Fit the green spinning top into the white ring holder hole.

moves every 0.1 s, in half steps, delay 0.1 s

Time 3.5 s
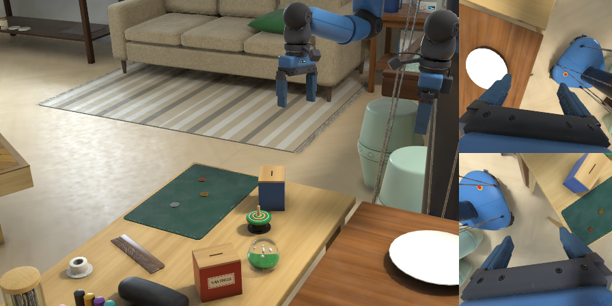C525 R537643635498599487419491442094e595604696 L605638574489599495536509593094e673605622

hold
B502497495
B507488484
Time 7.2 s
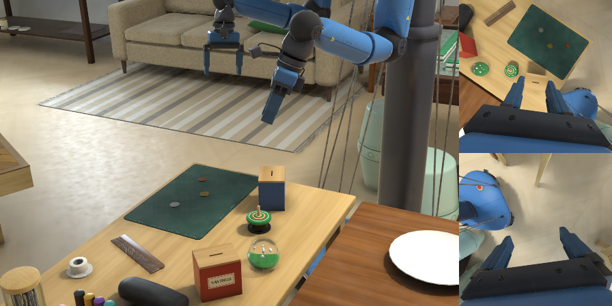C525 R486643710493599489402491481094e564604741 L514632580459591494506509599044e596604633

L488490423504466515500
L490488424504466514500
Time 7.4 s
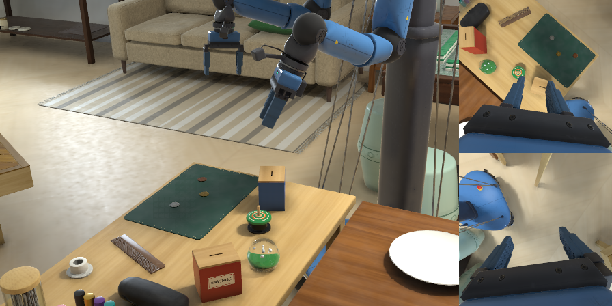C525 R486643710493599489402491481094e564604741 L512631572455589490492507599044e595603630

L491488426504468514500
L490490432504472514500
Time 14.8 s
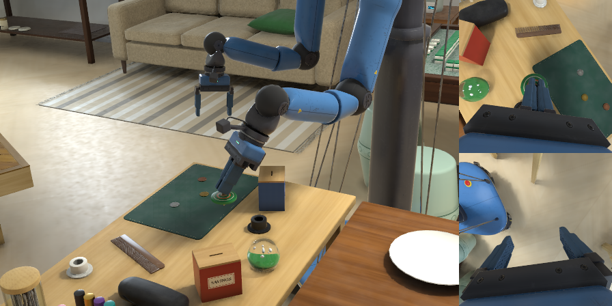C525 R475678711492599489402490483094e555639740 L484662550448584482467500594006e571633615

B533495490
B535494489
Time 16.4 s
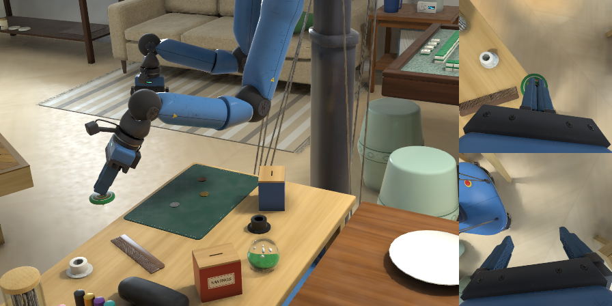C525 R422678717491599490401491494094e505639738 L413663557447584488478500597006e507633612

hold
hold
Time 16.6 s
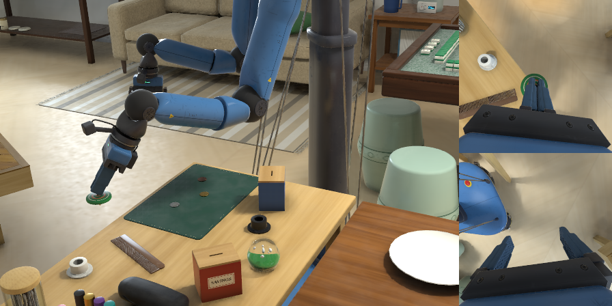C525 R422678717491599490401491494094e503639738 L412663557447584488478500597006e505633612

hold
hold
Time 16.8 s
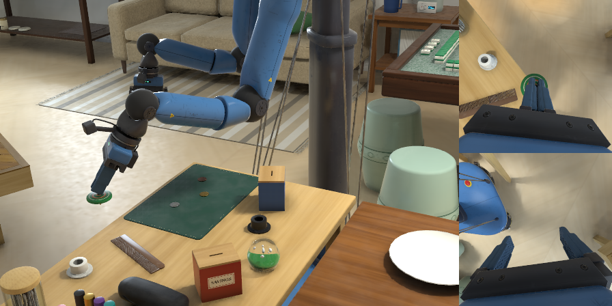C525 R422678718491599490401491494094e503639738 L412662557447584488478500597006e505633612

hold
L496500486500498500500
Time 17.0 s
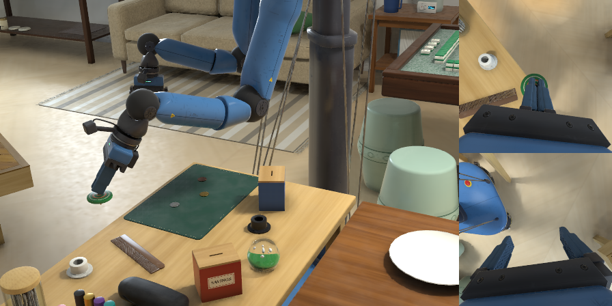C525 R422678717491599490401491494094e503639738 L412662557446584488478500597006e505633612

L496500470500496500500
L494500448500494500500
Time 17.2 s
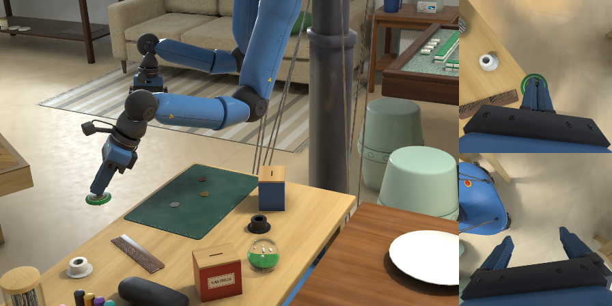C525 R422678718491599490401491494094e503639738 L412662555447584488477500597006e504632611

L494500429500492500500
L490500422500492500500
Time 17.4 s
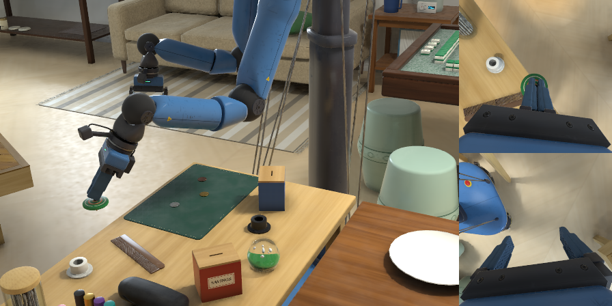C525 R422678718491599490401491494094e503639738 L411663548447584486474500597006e502631608

L491500428498492501500
L494498446498494501500
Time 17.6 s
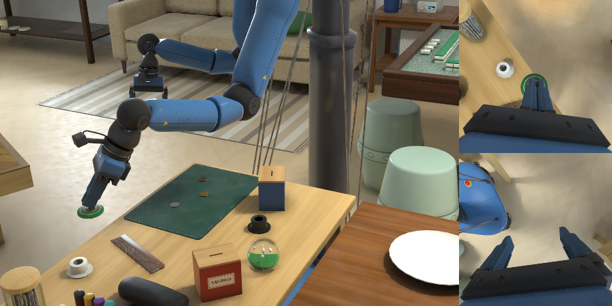C525 R422678717491599490401491494094e503639738 L410663540447584485472499596006e499628603

L497498466498496501500
L498498484
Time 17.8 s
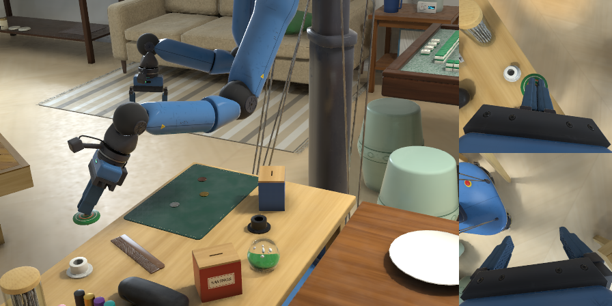C525 R422678717491599490401491494094e503639738 L409663534448584483470500595006e497625600

hold
hold
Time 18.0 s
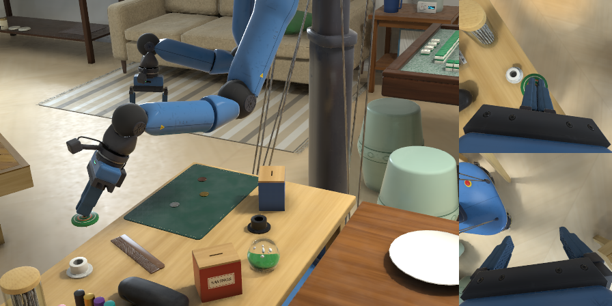C525 R422678717491599490401491494094e503639738 L409663533448584483469500595006e497625598

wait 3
L502498499
hold
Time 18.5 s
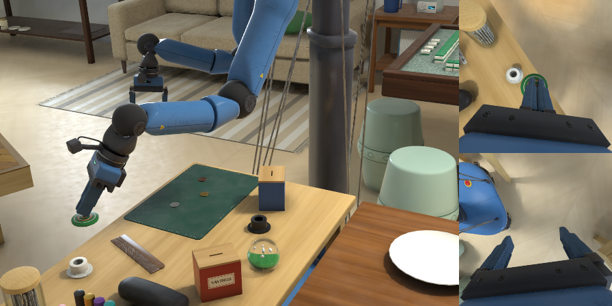C525 R422678717491599490401491494094e503639738 L409663533448583483469500595006e497625599

hold
L500500500
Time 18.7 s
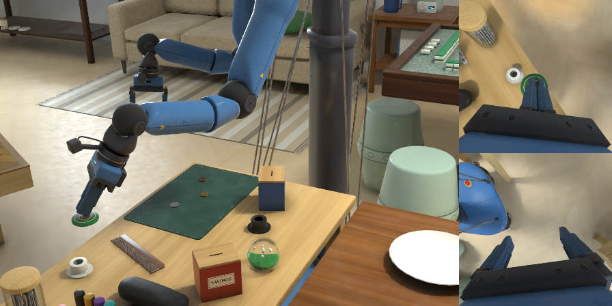C525 R422678717491599490401491494094e503639738 L409663533448583483469500595006e497625599

hold
L500500492500498500500
L498502478
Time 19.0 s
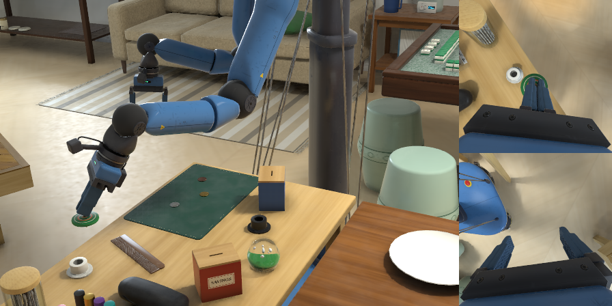C525 R422678717491599490401491494094e503639738 L409663533448583483469500595006e497625599

L495506458500496500500
L492510438502492499500
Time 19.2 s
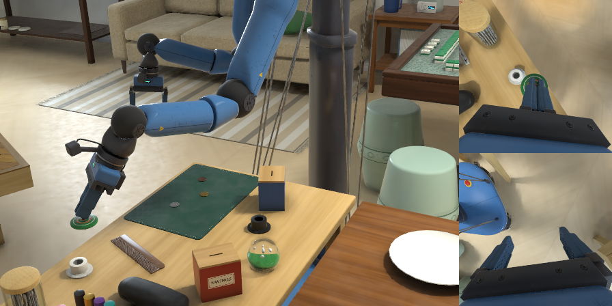C525 R422678718491599490401491494094e503639738 L409663530448583482468500595006e496624597

L490520432500490500500
L493530442500492500500
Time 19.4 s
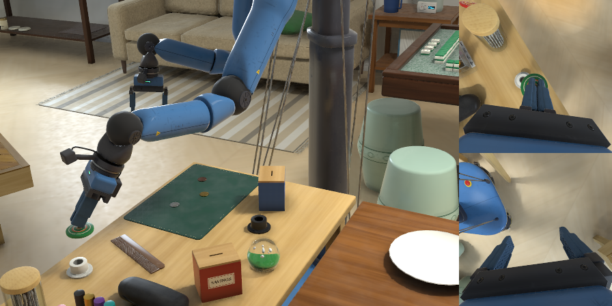C525 R422678718491599490401491494094e503639738 L407665522449584481465499594006e493620593

L497536464
L500538485
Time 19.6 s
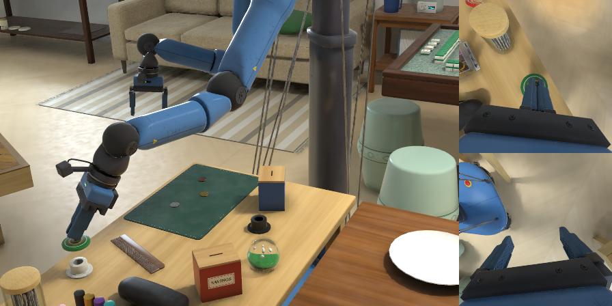C525 R422678717491599490401491494094e503639738 L407669516449584480463499593006e491615588

L501534498498498501500
L501526502
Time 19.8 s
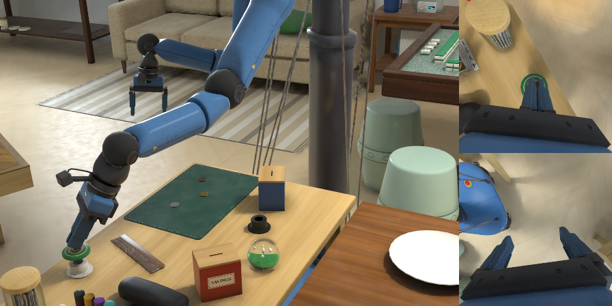C525 R422678717491599490401491494094e503639738 L407673516449584480462499593006e490613586

L501520502
L500518500
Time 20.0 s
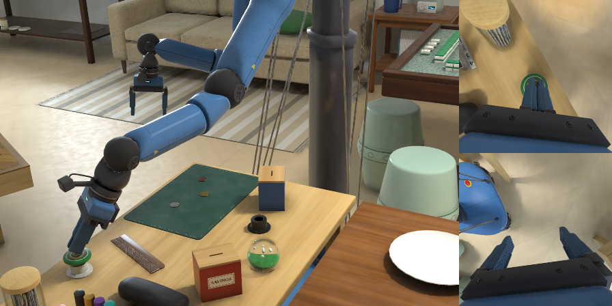C525 R422678718491599490401491494094e503639738 L407676516449584479462500592006e490613586

L500514500
hold
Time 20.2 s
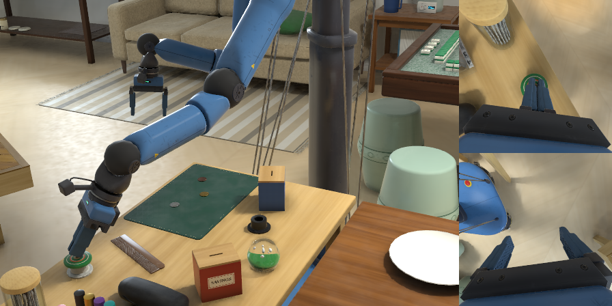C525 R422678717491599490401491494094e503639738 L407678516449584479462500592006e489613586

hold
L502504499502500499530
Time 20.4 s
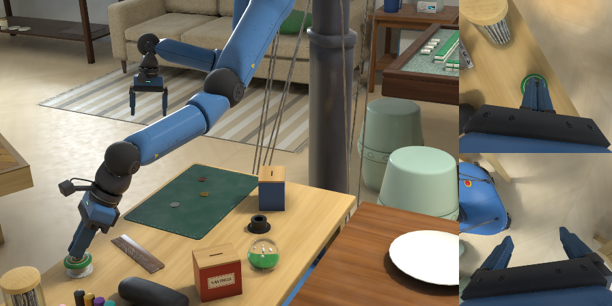C525 R422678718491599490401491494094e503639738 L407678516449583479462500592006e489613586

hold
hold
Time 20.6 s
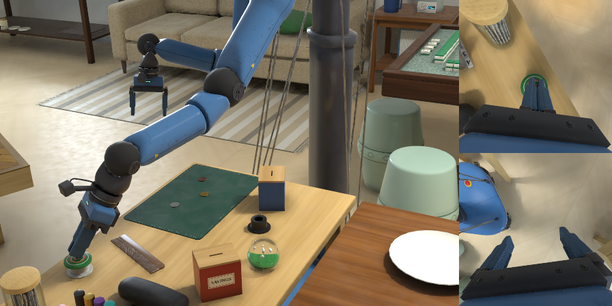C525 R422678718491599490401491494094e503639738 L407678516449584480462499592006e489613586

hold
L500502500
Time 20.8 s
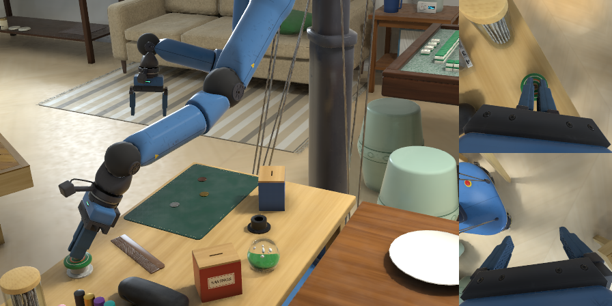C525 R422678718491599490401491494094e503639738 L407678516449584480462499592020e489613585

hold
L501496502
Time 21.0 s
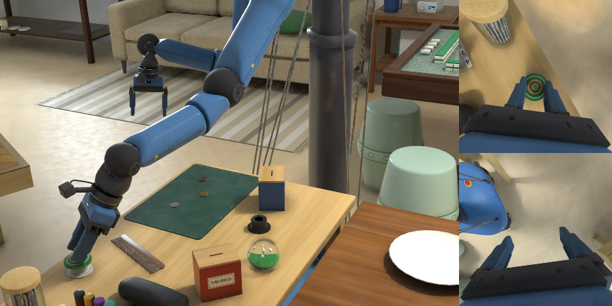C525 R422678717491599490401491494094e503639738 L407679515449584480462499592036e489613585

L505484503
L509472504500500500540
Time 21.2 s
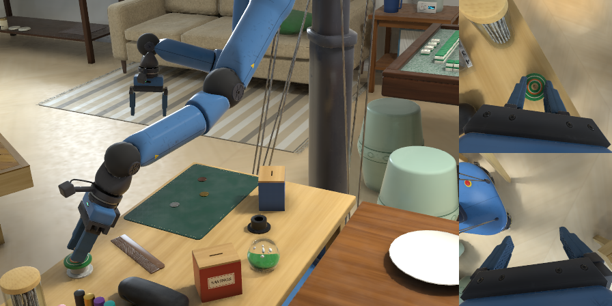C525 R422678717491599490401491494094e503639738 L407678516449584480462499592036e489613585

L514460505500500500540
L517450508500500500540
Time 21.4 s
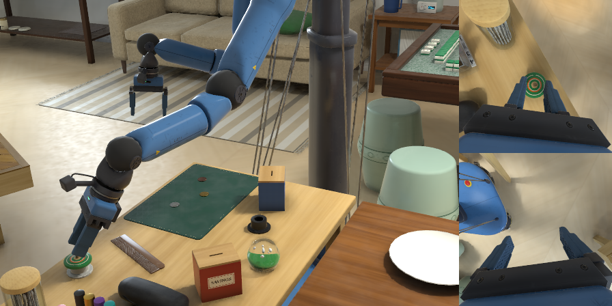C525 R422678717491599490401491494094e503639738 L408674516449584480462499592036e491614587

L521436509500500500540
L523428508500500500540
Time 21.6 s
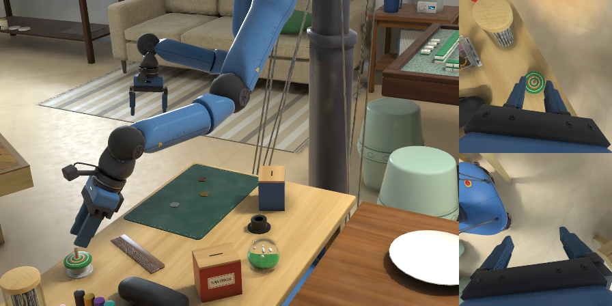C525 R422678717491599490401491494094e503639738 L410668517449584480462499592045e493617589

L521426509500500500527
L519432509
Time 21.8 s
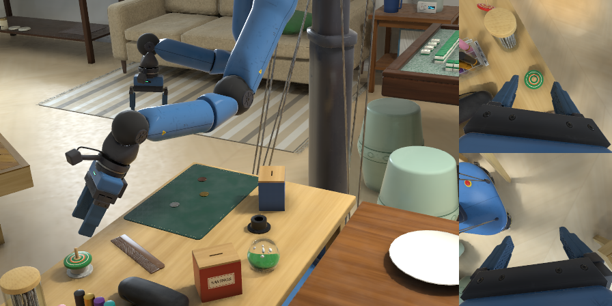C525 R422678718491599490401491494094e503639738 L413660518449584479462500592074e495619590

L514450505
L507470504
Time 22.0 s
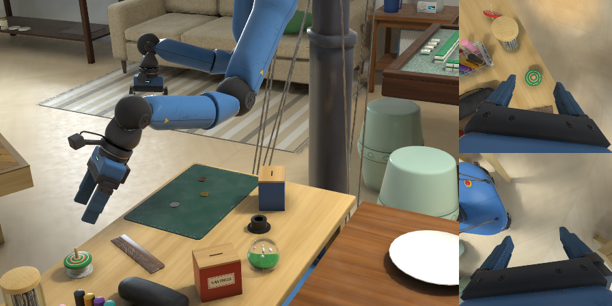C525 R422678718491599490401491494094e503639738 L415653519449584479462500592080e496620591

L502484501
hold
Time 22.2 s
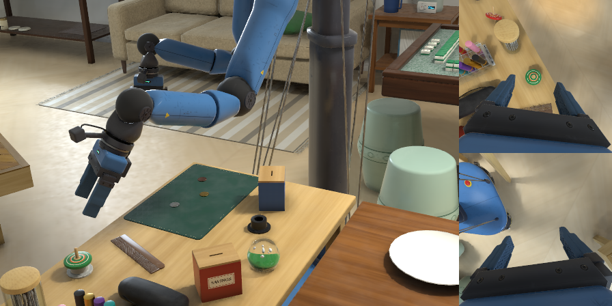C525 R422678718491599490401491494094e503639738 L415650519449584479462500592080e496620590

hold
hold
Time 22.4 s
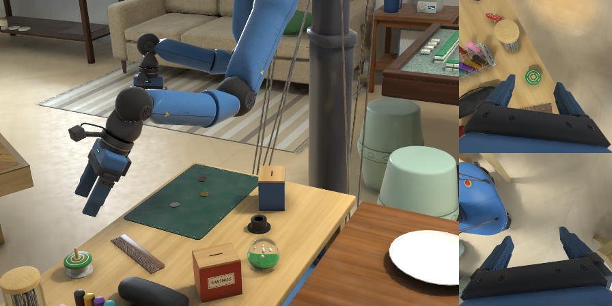C525 R422678717491599490401491494094e503639738 L415650519449584479462499592080e496620590

hold
hold
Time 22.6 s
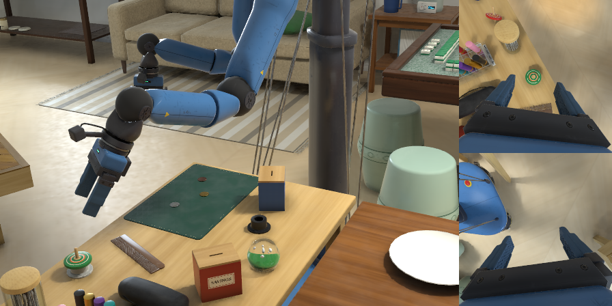C525 R422678717491599490401491494094e503639738 L415650519449584479462499592080e496620590

hold
hold
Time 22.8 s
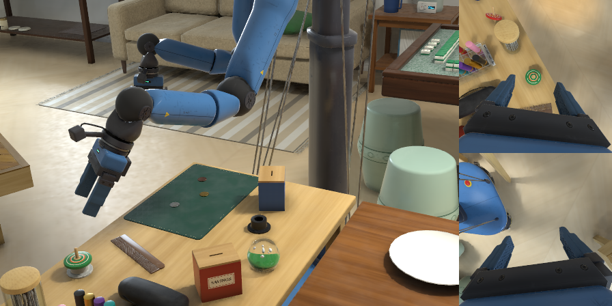C525 R422678717491599490401491494094e503639738 L415650519449584479462499592080e496620590

hold
hold
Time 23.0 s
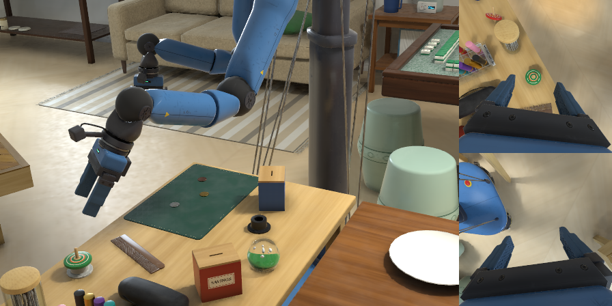C525 R422678717491599490401491494094e503639738 L415650519449584479462499592080e496620590

done
